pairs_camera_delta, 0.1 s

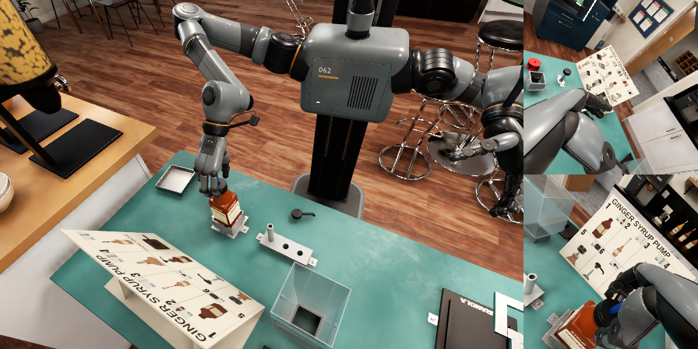R -112 23 723, 5 64 77, -36 73 -58, 49, tips 17 14 124, 26 79 125, 6 80 125, -13 40 66. L 389 12 478, -81 58 -9, -58 -77 28, 96, tips 17 13 122, 29 -106 124, 6 -107 125, -18 -107 121. Base. Camera 1523, -6 -65 -76

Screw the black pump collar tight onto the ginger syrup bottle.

R: position x=-1 y=+0 z=+0 rotation rx=-1.8 ry=-14.3 rz=-17.3 grip=-1 thumb thumb_x=+0 thumb_y=+1 thumb_z=+0 index index_x=+0 index_y=+0 index_z=+0 middle middle_x=+0 middle_y=+0 middle_z=+0 ring ring_x=+0 ring_y=+0 ring_z=+0 | L: position x=+0 y=+1 z=+0 rotation rx=+0.0 ry=+0.0 rz=-0.1 | base forward=+0 left=+0 turn_left=+0.0
